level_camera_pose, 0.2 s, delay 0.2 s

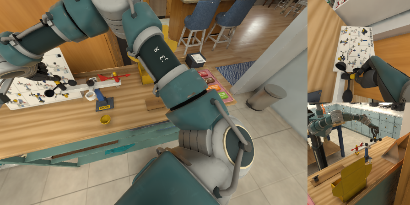R -448 319 342, 13 86 50, -95 -4 32, 0, tips 13 41 124, 17 50 125, 6 43 71, -10 40 63, -21 39 57. Base. Head -44 56. Camera 561, 0 83 56, 100 0 0
R388580335513586550405496532000t500500500i500500500m500500500r500500500l500500500 B500500500 E500500

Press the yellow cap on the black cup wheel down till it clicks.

R389585335514586549405497532000t504517493i504483493m501500495r500500495l500501496 E501500
